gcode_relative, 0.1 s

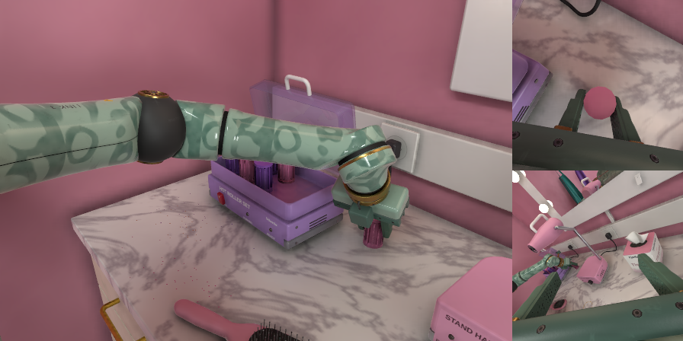R 457 -430 324, 76 61 -21, 51 -77 -38, 110. L 725 223 38, 48 15 -86, 27 -96 -1, 35. Camera 195 -117 446, 55 71 -44, 78 -62 -2

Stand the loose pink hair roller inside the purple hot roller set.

T2 G91 G1 X0.0 Y0.0 Z0.0 A0.0 B0.0 C0.0 S26.5
